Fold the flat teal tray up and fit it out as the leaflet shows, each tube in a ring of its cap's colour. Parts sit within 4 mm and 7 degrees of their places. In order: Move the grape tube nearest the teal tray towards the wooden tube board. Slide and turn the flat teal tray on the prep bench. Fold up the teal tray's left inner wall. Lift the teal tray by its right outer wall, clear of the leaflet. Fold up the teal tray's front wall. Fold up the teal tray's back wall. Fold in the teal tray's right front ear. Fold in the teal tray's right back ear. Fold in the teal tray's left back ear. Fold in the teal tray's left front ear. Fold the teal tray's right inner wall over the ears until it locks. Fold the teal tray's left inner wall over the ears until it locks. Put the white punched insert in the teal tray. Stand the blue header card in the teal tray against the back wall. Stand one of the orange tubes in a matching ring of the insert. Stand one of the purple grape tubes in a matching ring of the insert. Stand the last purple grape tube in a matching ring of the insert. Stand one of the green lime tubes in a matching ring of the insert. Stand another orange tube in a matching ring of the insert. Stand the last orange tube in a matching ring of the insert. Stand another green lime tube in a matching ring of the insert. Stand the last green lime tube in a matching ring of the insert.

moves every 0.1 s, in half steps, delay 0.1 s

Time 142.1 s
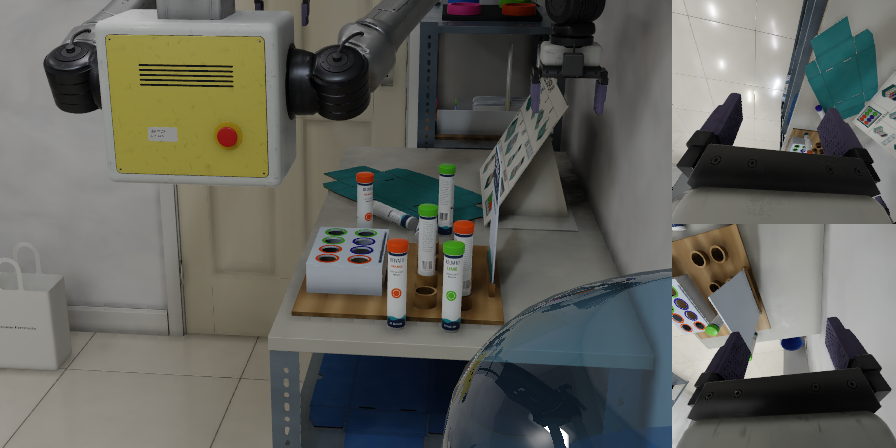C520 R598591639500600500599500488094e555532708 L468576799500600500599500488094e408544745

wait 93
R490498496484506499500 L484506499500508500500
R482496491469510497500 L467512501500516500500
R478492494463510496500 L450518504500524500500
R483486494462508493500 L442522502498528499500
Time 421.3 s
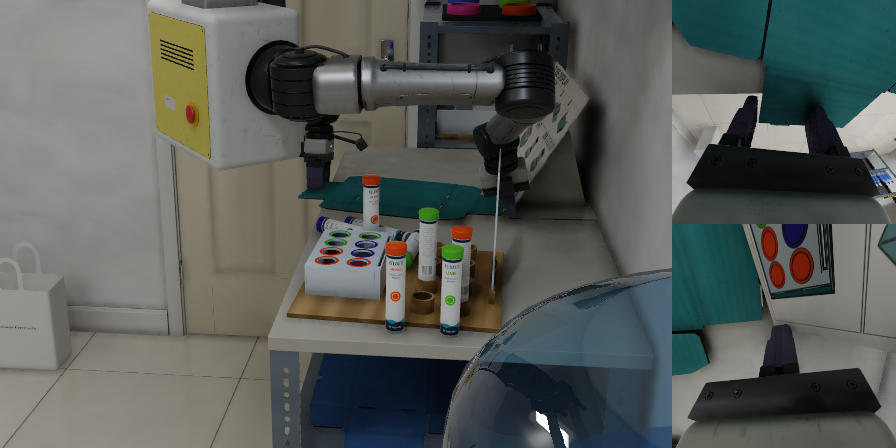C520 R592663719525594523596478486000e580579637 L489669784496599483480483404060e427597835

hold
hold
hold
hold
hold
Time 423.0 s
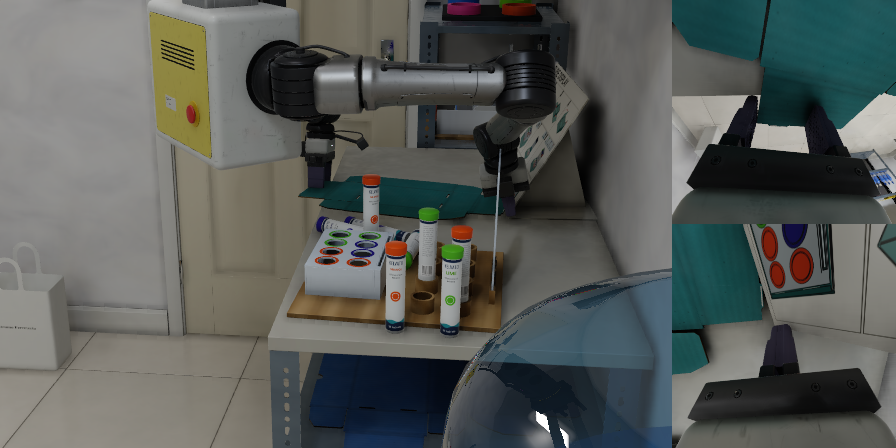C520 R592664718525594523596478486000e580579637 L489669784496599483480483404060e427597835

hold
hold
hold
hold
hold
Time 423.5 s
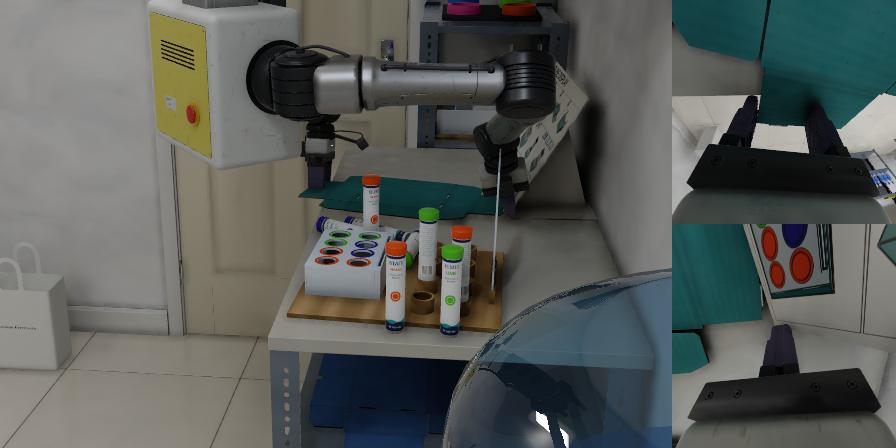C520 R592664718525594523596478486000e580579637 L489669784496599483480483404060e427597835

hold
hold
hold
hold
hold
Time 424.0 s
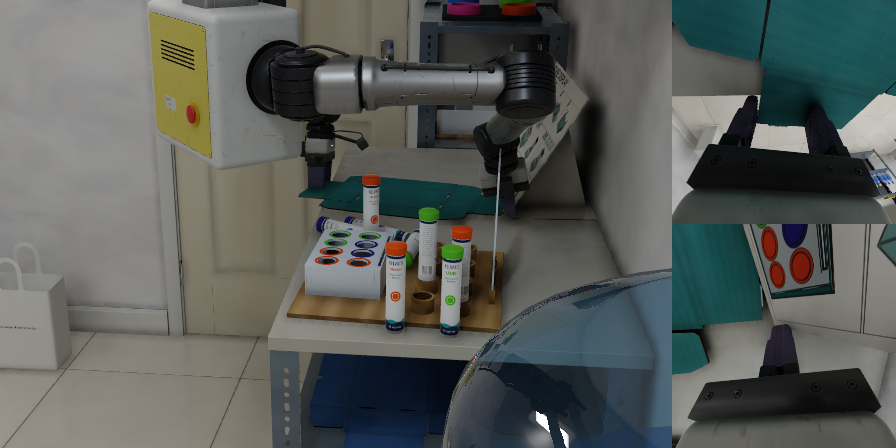C520 R592664718525594523596478486000e580579637 L489669784496599483480483404060e427597835

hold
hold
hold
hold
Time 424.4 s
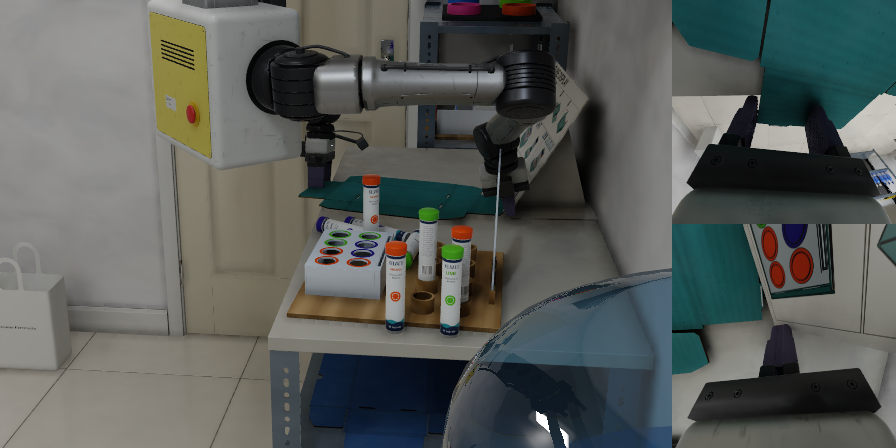C520 R592664718525594523596478486000e580579637 L489669784496599483480483404060e427597835

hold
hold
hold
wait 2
R509496485 L507498500501508498500
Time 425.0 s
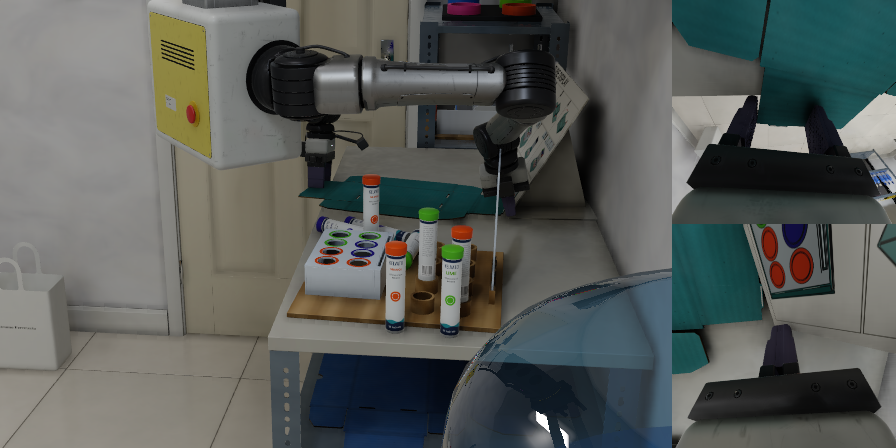C520 R592664718525594523596478486000e580579637 L489669784496599483480483404060e427597835

R503492469500502496509 L511498497501514498500
R505494458 L512498496503516499500
R510498457499502497524 L510500495503516499500
R517502461
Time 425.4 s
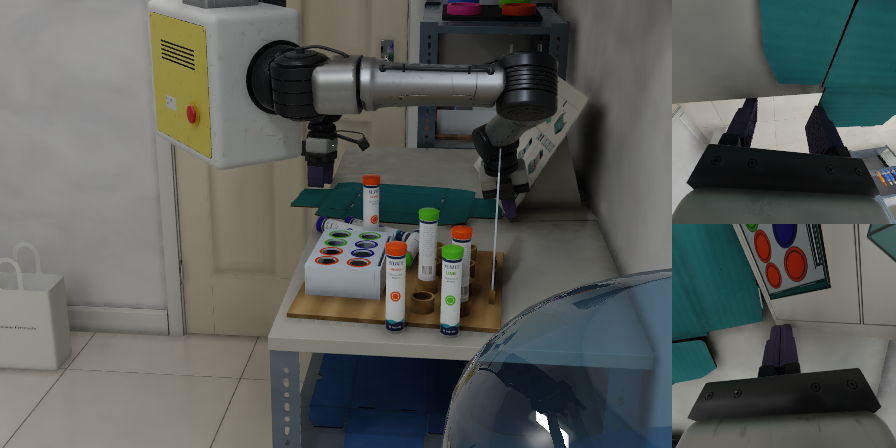C520 R591663712526594523596477486007e579579630 L489669784494599486470485406061e429597835

R530502462500502500530e496496476
R545502469500502500500
R559502477499504502530
R573502489500504504500
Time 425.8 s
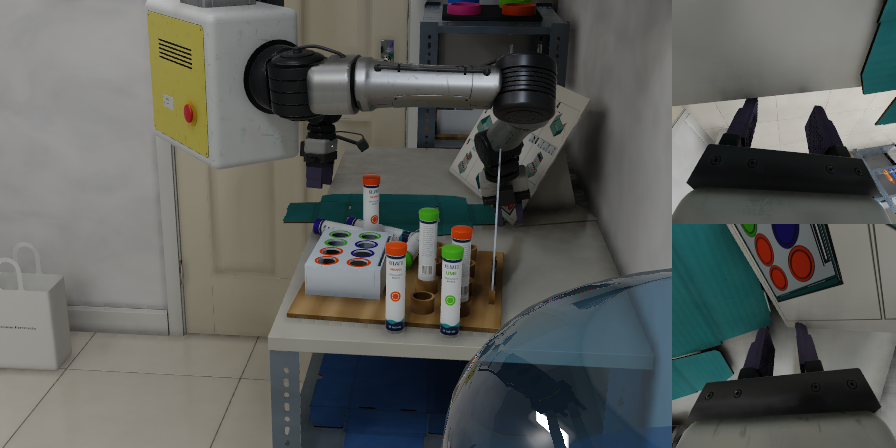C520 R590664705521595524598481489032e578578624 L488669782494599485468484406060e430597834

R518492504501500498500
R515494507500504493503
hold
hold
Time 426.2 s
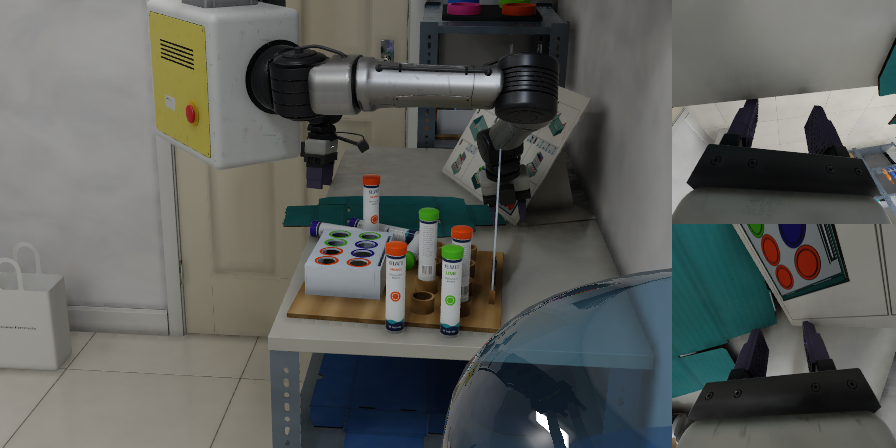C520 R589664706520595525598482491048e578578624 L489669783494599485469484406059e430597834

hold
hold
hold
hold
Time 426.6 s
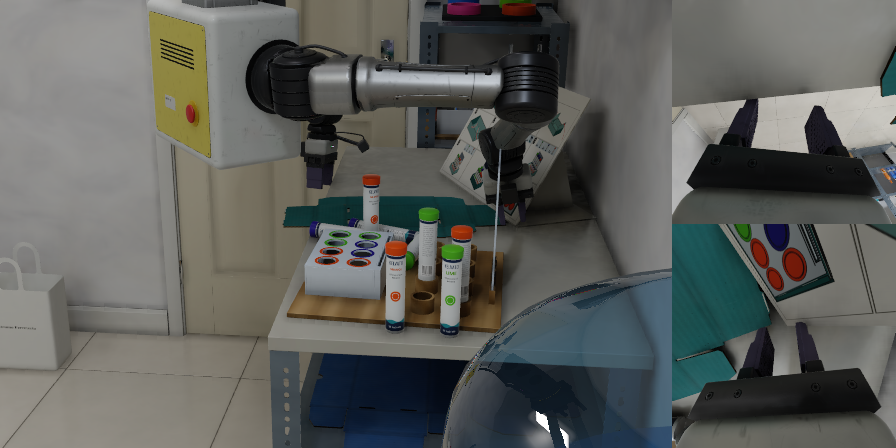C520 R591663706521595524598481489030e578578624 L489669783494599485469484406059e430597834

hold
hold
hold
hold
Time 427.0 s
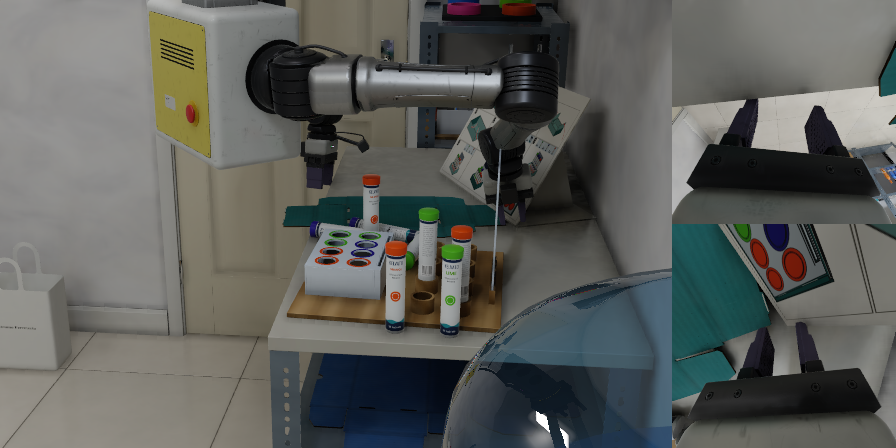C520 R591663706522595524597481489030e578578624 L489669783494599485469484406059e430597834

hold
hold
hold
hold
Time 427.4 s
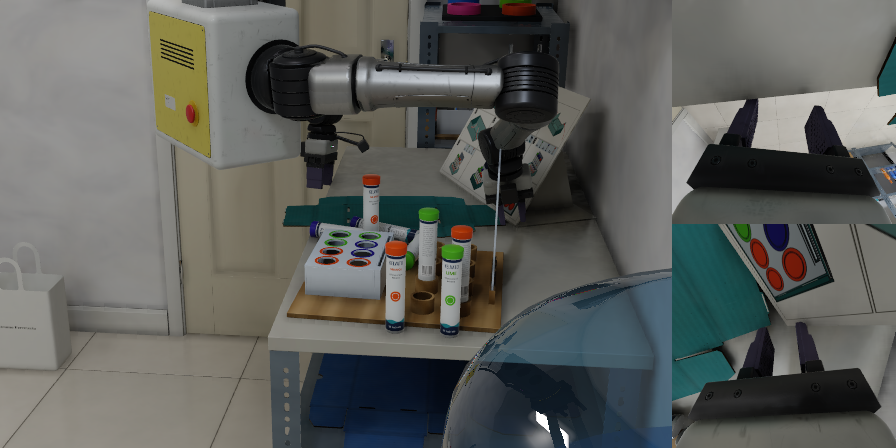C520 R591663706522595524597481489030e578578624 L489669783494599485469484406059e430597834

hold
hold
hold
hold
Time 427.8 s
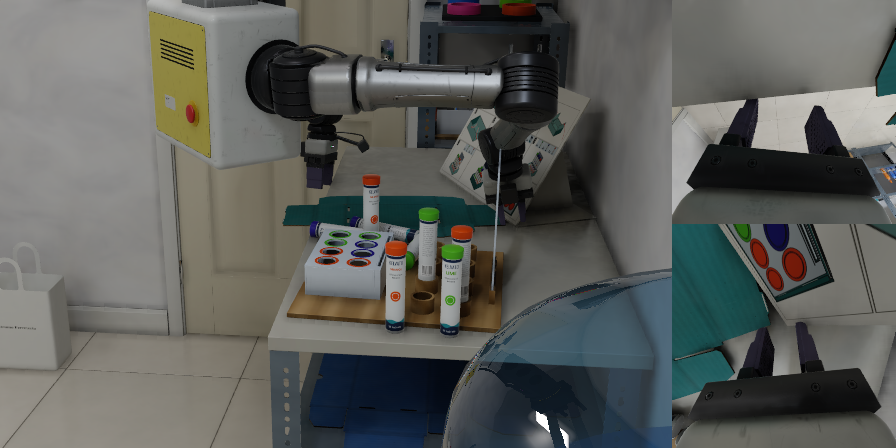C520 R591663706522595525597481489030e578578624 L489669783494599485469484406059e430597834

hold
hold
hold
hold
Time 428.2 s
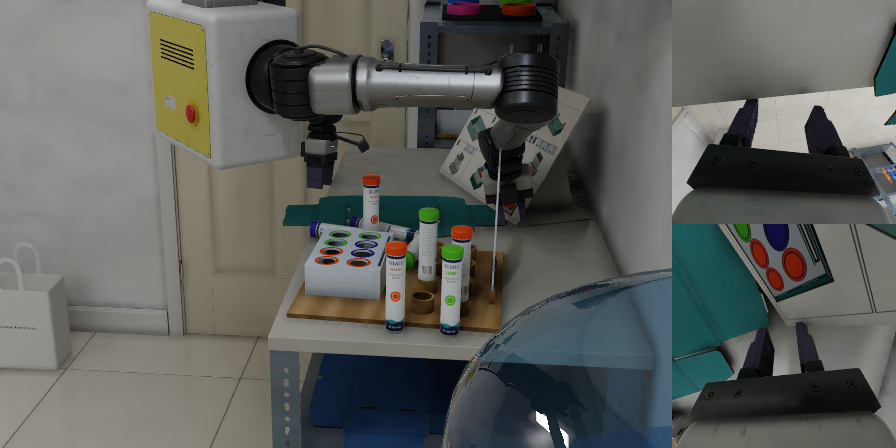C520 R591663706522595525597481489030e578578624 L489669783494599485469484406059e430597834

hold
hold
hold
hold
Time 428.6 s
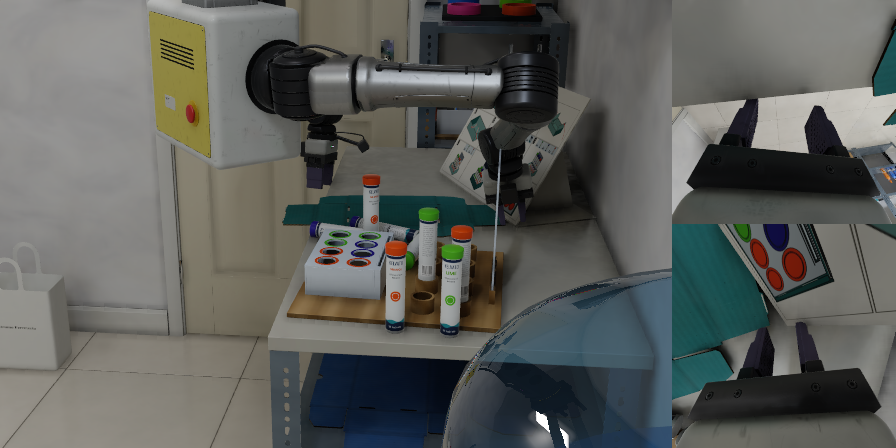C520 R591663706522595525597481489030e578578624 L489669783494599485469484406059e430597834

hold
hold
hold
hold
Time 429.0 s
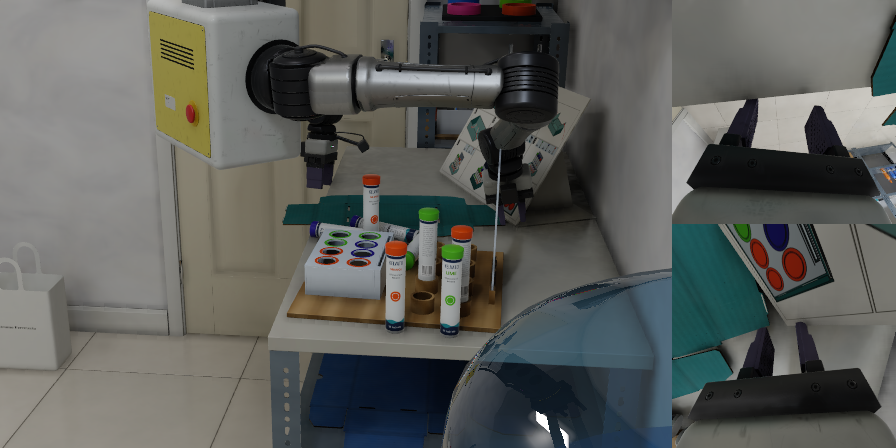C520 R591663706522595525597481489030e578578624 L489669783494599485469484406059e430597834

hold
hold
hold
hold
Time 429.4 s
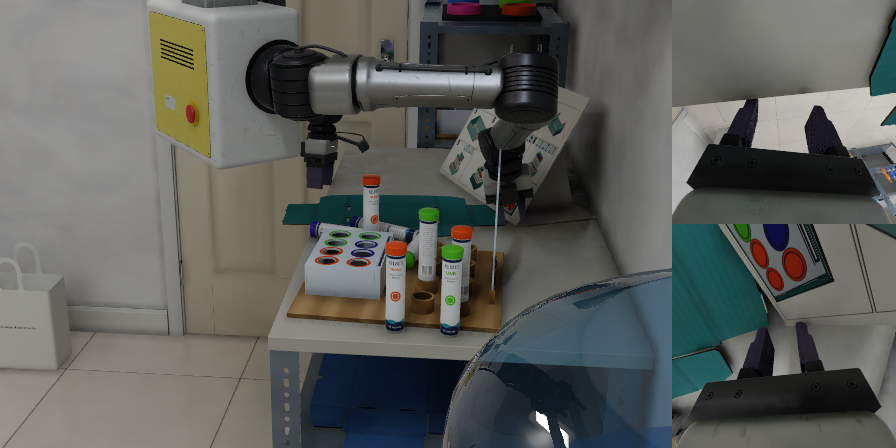C520 R591663706522595525597481489030e578578624 L489669783494599485469484406059e430597834

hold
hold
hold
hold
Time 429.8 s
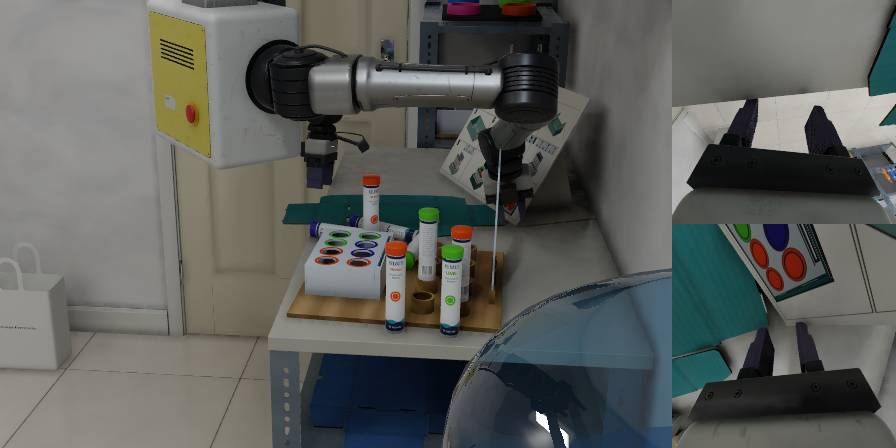C520 R591663706522595525597481489030e578578624 L489669783494599485469484406059e430597834

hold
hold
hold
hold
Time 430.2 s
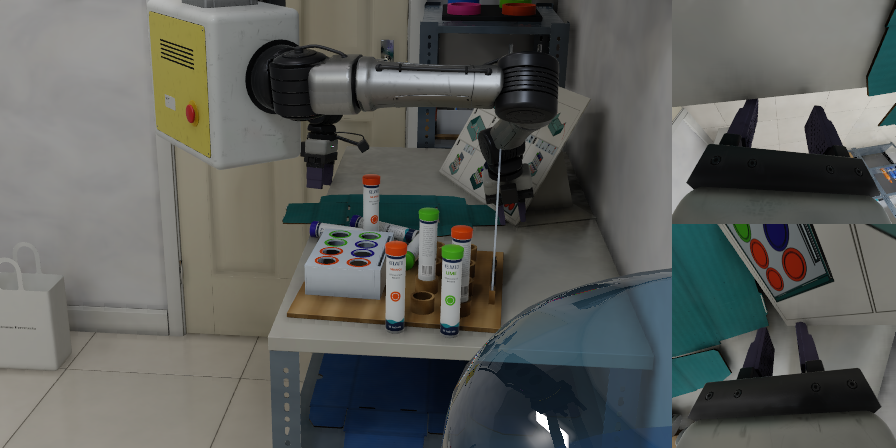C520 R591663706522595525597481489030e578578624 L489669783494599485469484406059e430597834

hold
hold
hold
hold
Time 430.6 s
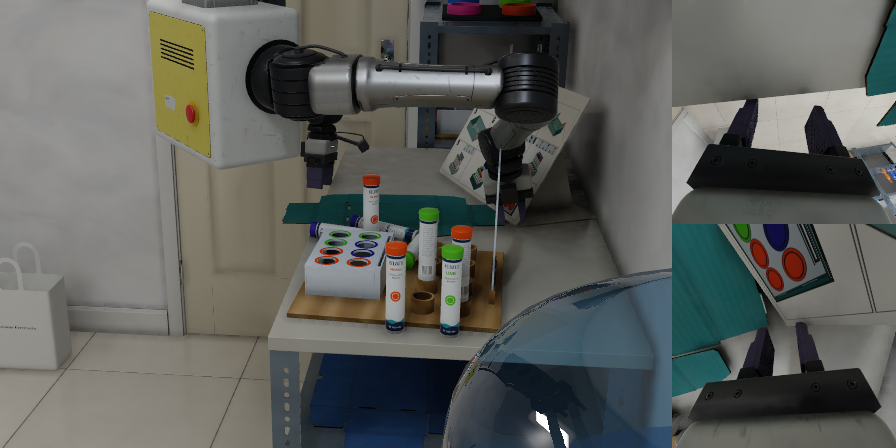C520 R591663706522595525597481489030e578578624 L489669783494599485469484406059e430597834

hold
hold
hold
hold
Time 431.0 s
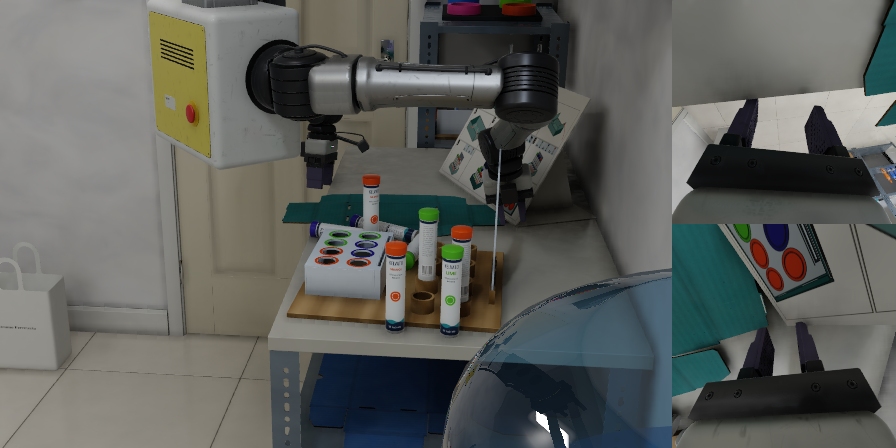C520 R591663706522595525597481489030e578578624 L489669783494599485469484406059e430597834

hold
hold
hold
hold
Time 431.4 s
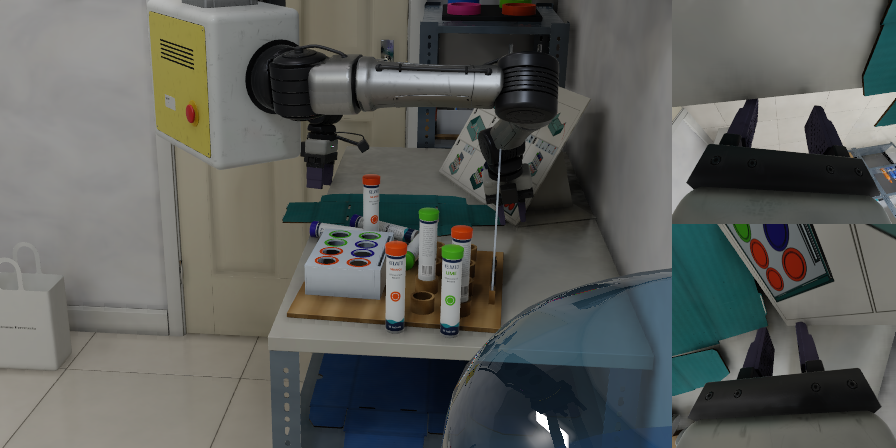C520 R591663706522595525597481489030e578578624 L489669783494599485469484406059e430597834

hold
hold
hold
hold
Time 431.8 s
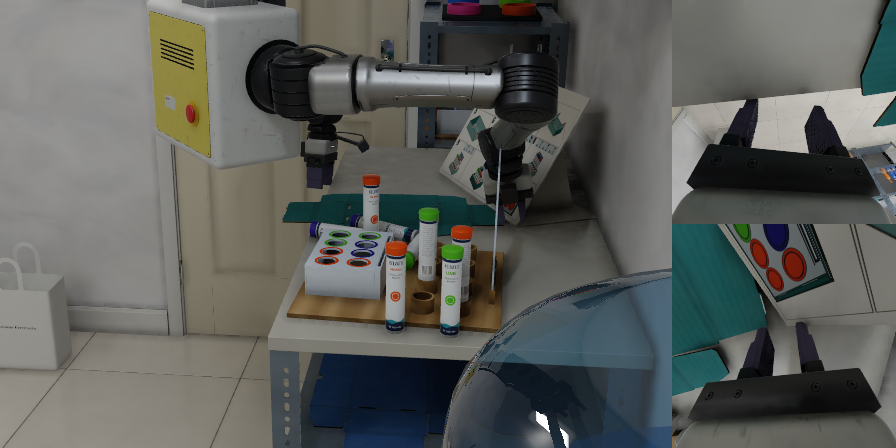C520 R591663706522595525597481489030e578578624 L489669783494599485469484406059e430597834

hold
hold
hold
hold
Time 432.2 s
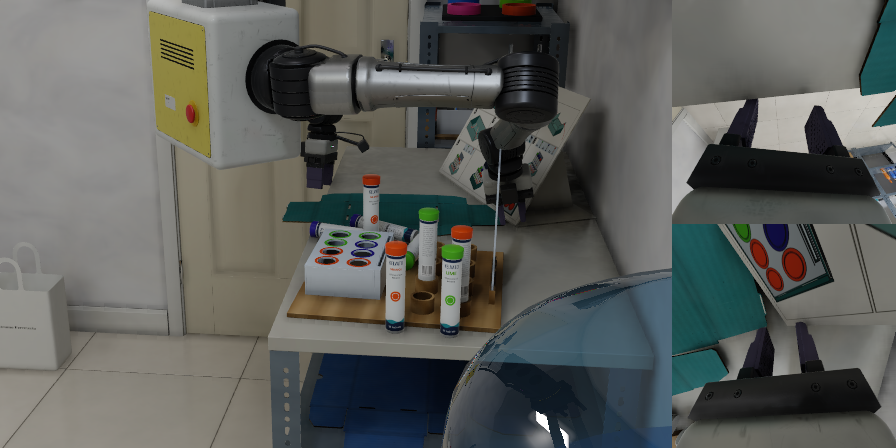C520 R591663706522595525597481489030e578578624 L489669783494599485469484406059e430597834

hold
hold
R494490499498500499518 L526476507
R474478496 L539458510
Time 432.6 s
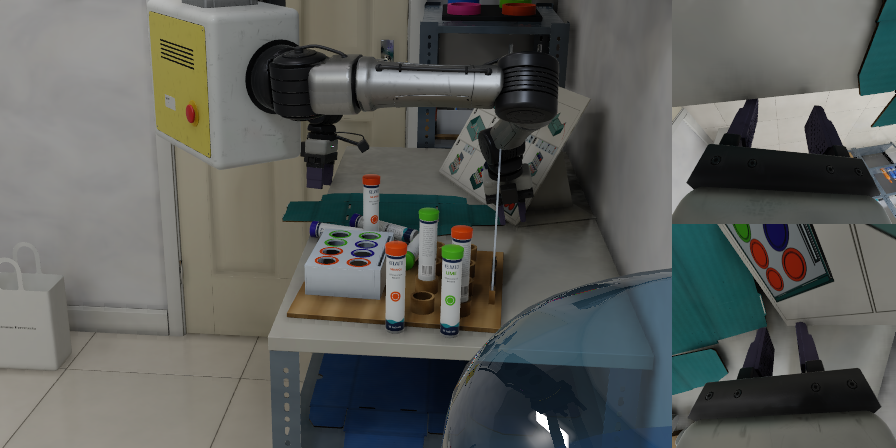C520 R590663705522595524597480489031e578578624 L489669783492599485470483406059e430597835

R456470503 L559444511504506490497
R451466514 L583440511511514483492
R446462535e505484529 L602448507516522474500
R425468550e510482553 L573488496517526480484
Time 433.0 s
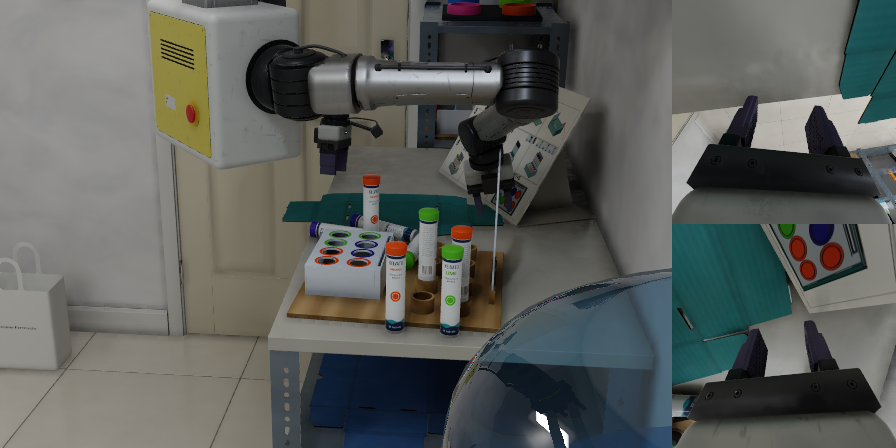C520 R579655708523594524597479489048e578575625 L503659784499599490462490408055e438593834

R402476555e509490569 L557506491519528481500
R408474558e506490577 L565506491519528481491
R418470560e503490586 L577504489517528480500
R417472559e499494589 L577504489517526480494
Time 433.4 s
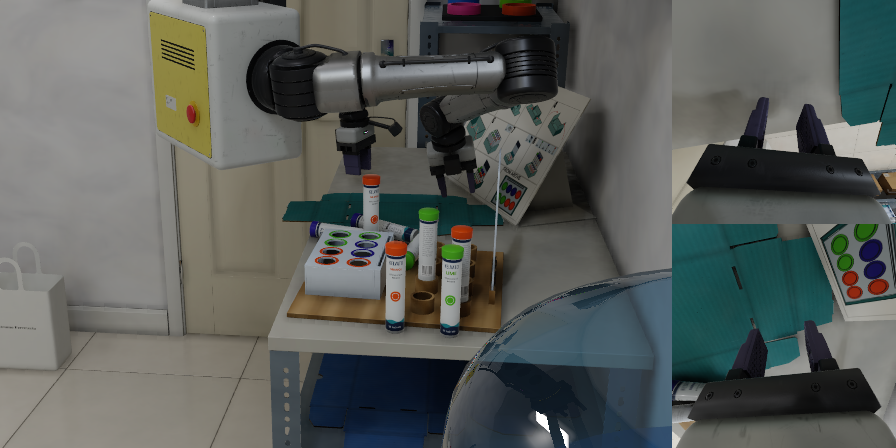C520 R560650721522595524597480489048e579572642 L517660782512599502443508418037e450594831

R412482551e495496588 L569506491517526480500
R419492544501502503500e491500584 L567506490519526481493
R436496535501514503500e490504574 L571502488518528483500
R448500527498526503500e487516567 L574504487516528482494
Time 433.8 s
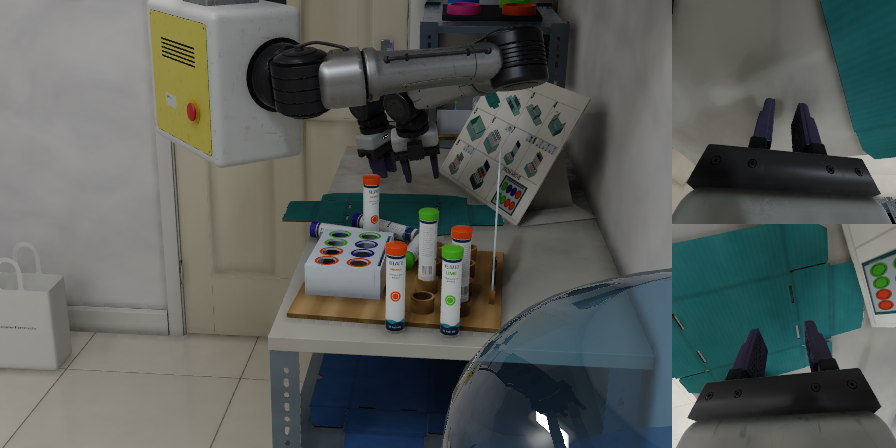C520 R543647731523595523597481485048e578572660 L533661779527596511431527433024e462595827

R453502523496532507500e485516562 L570504489517526480500
R451504522496534507503 L568504488517526480493
R454506521497536505500 L573500489517526480500
R452512520497538505504 L573504489518526483496
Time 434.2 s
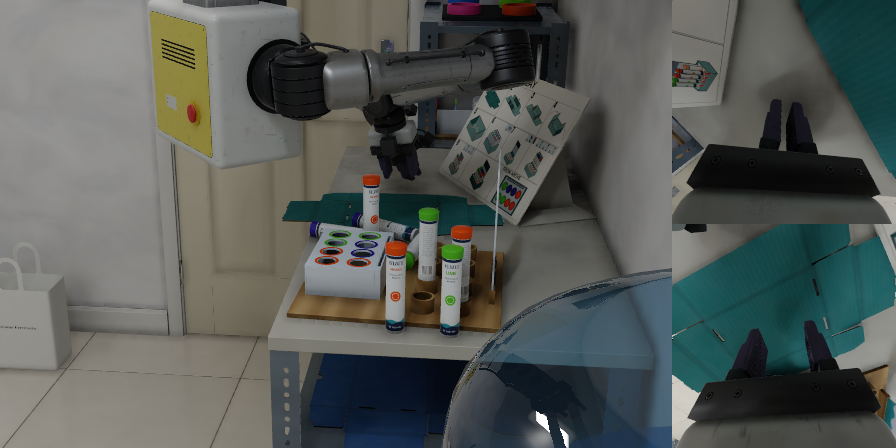C520 R532648735523596514591484461048e575576673 L548662777543589516424545452011e471597822

R451512519496536507500 L569502487518528483500
R451512519496536507504 L567502487516526482495e536502475
R451512519497536505500 L558502489515522483500e529500480
R451514519497536505500 L547502492510518487500
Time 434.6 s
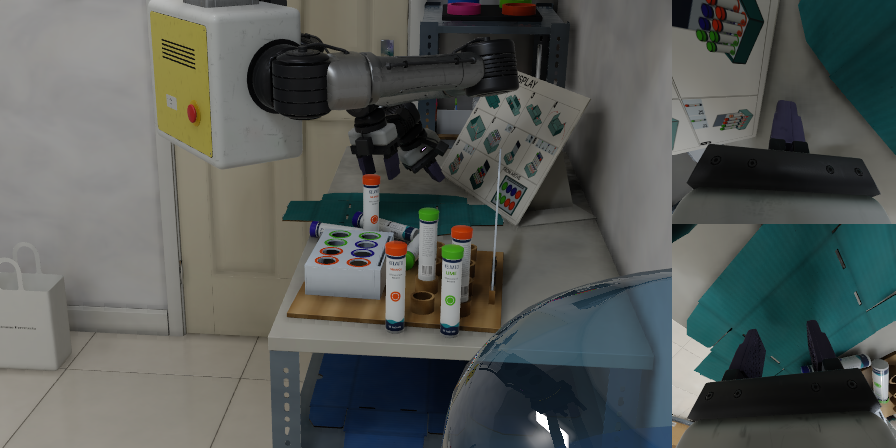C520 R522650740522597505577486438053e570582685 L563662774557581517424559474000e479597817

R451514519496536507500 L524502496506510494500
R449514518496538507500 L506500499
R449514518497538505500
R451514519497536505503e470522540
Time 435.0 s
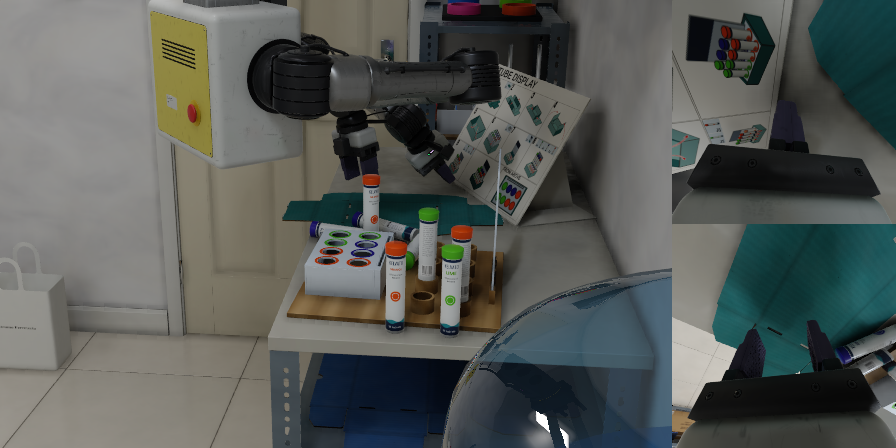C520 R511653744518598496557487419053e564589694 L566662774559579517424562479000e480597816

R450514521496536507500 L500500500
R450514521496536507504
R449512518497536505500
R449512518497536505500
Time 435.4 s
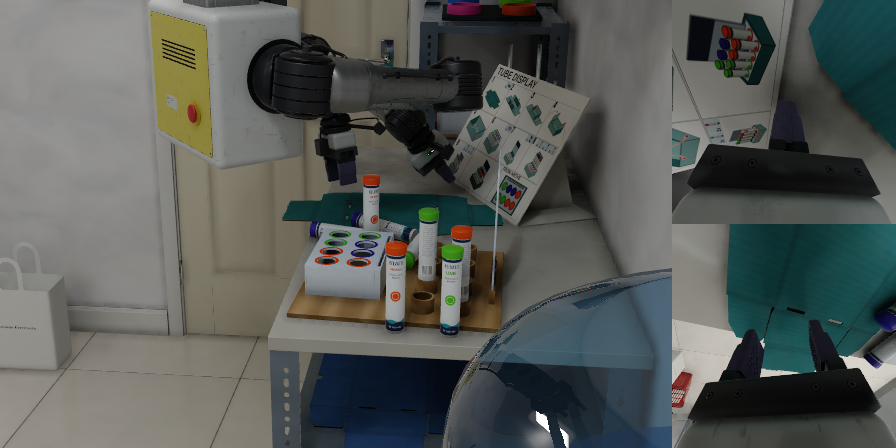C520 R500656748512599489534486407057e557594702 L566662774559579517424562479000e480597816

R448514520496536507500
R450514521496536507500
R451512519497536505500
R454514517497534505503
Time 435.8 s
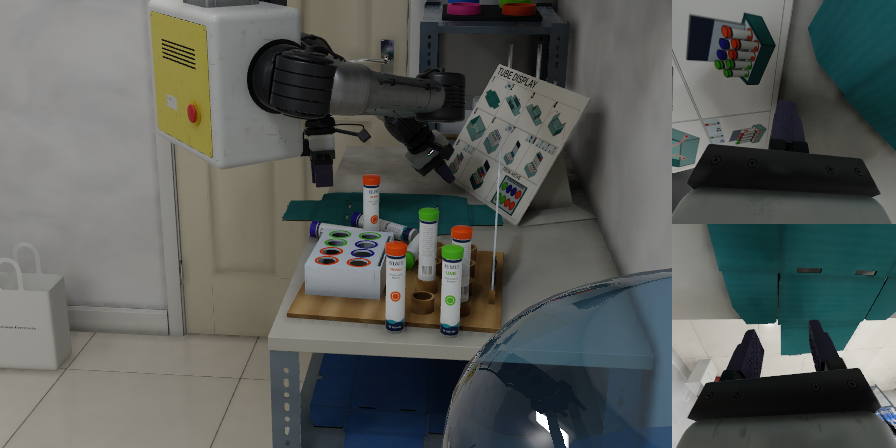C520 R489659752504599484508484402057e550601708 L566662774559579517424562479000e480597816

R460522511498528503500
R469530504498522503500
R482536491499512502500
R492538479
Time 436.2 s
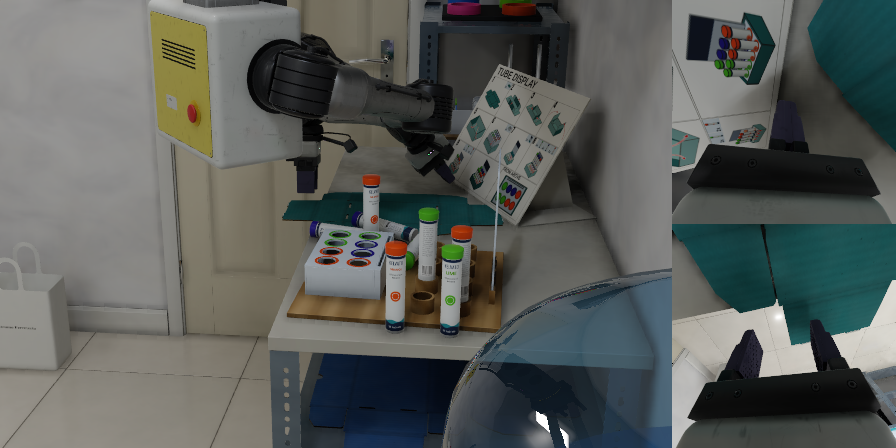C520 R482665753499598482492482402060e545607710 L566662774559579517424562479000e480597816

R498524468e510510487
R500508465e516500486
R499502467
R497500470
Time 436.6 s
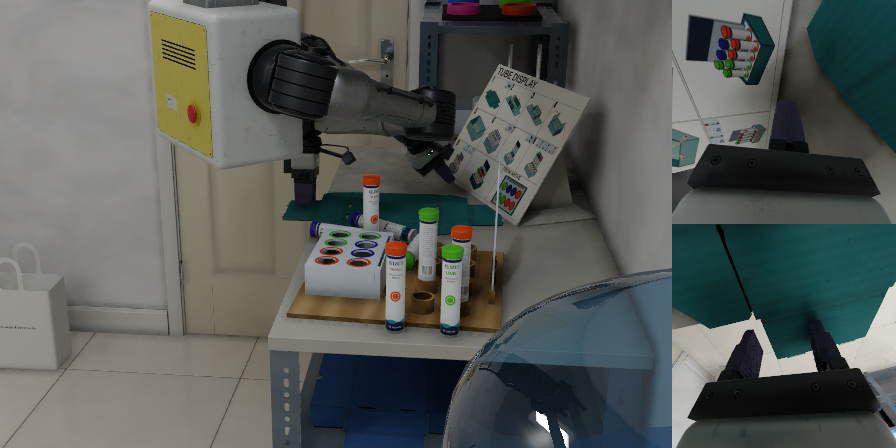C520 R482668746499598483492483402060e548609707 L566662774559579517424562479000e480597816

R497500482
R500500493
hold
hold
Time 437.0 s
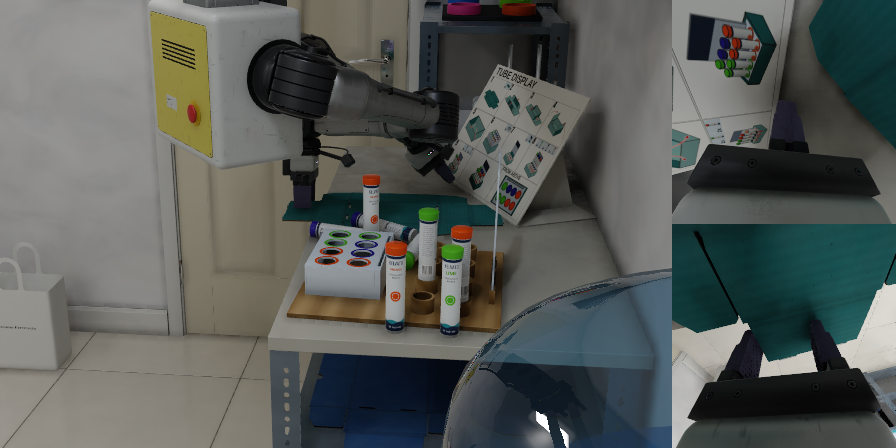C520 R481668744499598483492482402060e548609706 L566662774559579517424562479000e480598816

hold
hold
hold
hold
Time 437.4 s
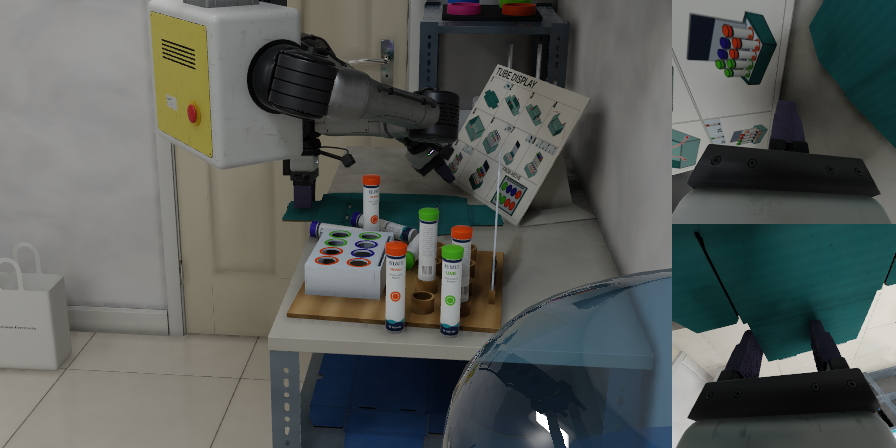C520 R481668744499598482492482402060e548609706 L566662774559579517424562479000e480598816

hold
hold
hold
hold
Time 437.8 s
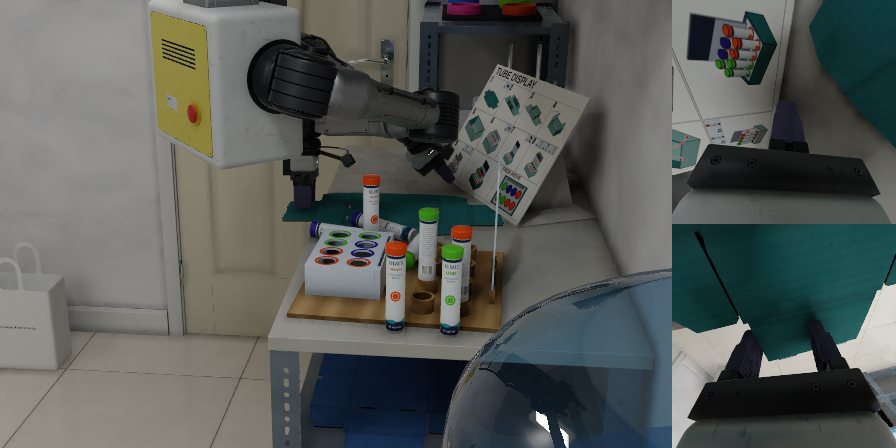C520 R481668744499598482492482402060e548609706 L566662774559579517424562479000e480598816

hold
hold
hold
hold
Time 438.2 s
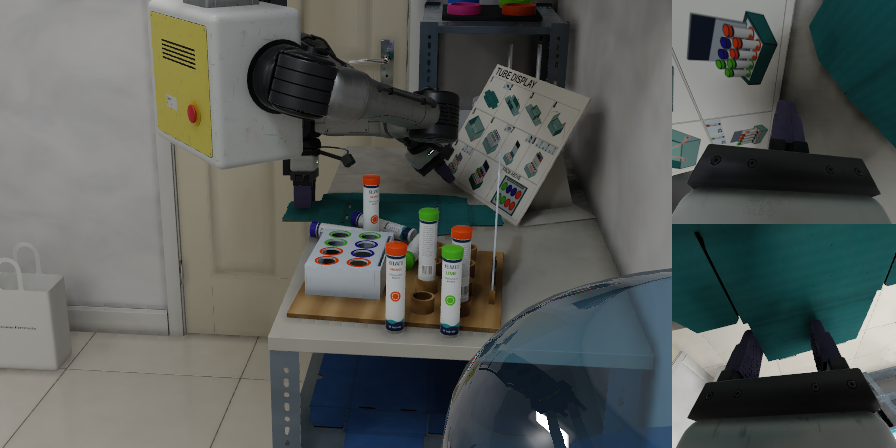C520 R481668744499598482492482402060e548609706 L566662774559579517424562479000e480598816

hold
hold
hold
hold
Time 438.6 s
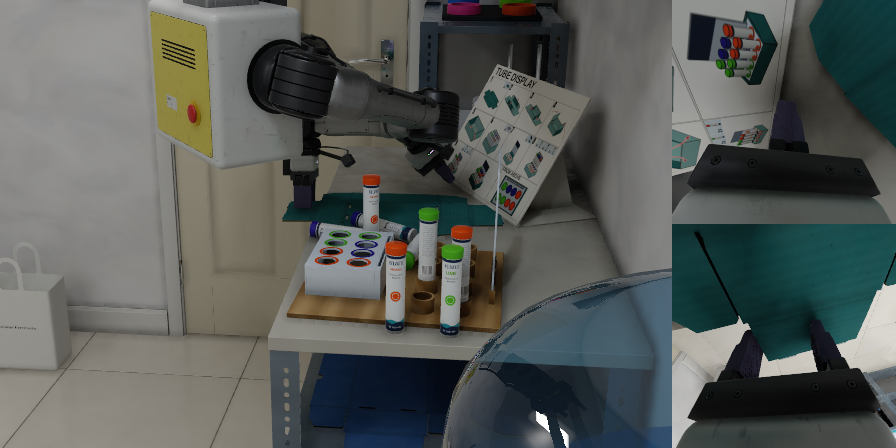C520 R481668744499598482492482402060e548609706 L566662774559579517424562479000e480598816

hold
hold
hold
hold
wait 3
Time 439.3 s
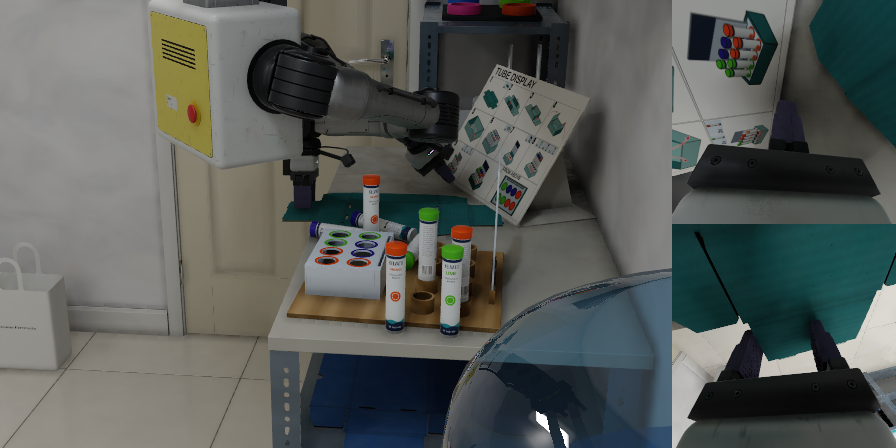C520 R481668744499598482492482402060e548609706 L566662774559579517424562479000e480598816

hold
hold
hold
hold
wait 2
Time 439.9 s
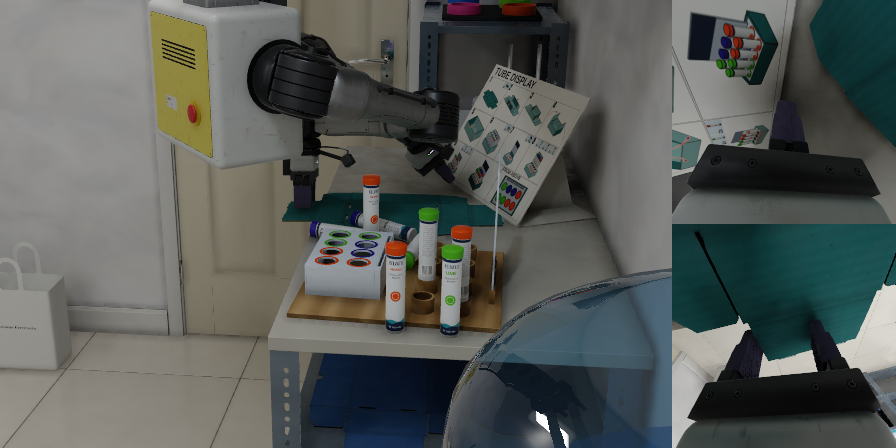C520 R481668744499598482492482402060e548609706 L566662774559579517424562479000e480598816

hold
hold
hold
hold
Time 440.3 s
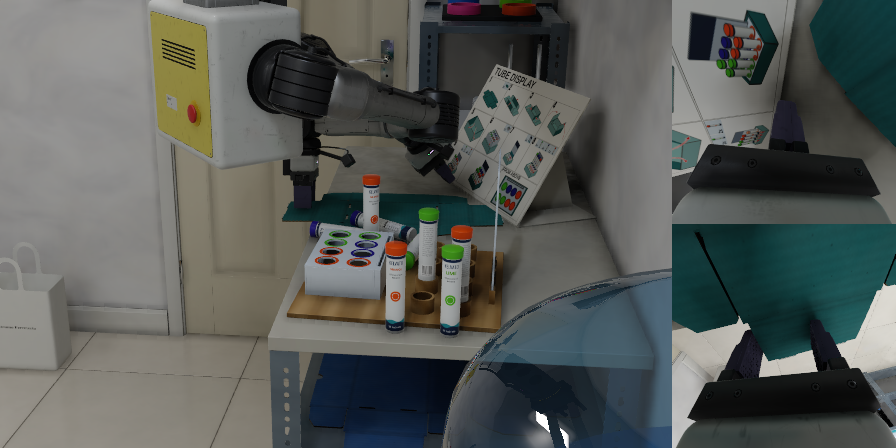C520 R481668744499598482492482402060e548609706 L566662774559579517424562479000e480598816

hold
R499500497 L514502504
R498500496502498501500 L526502507500498500500
R499500494 L531502507
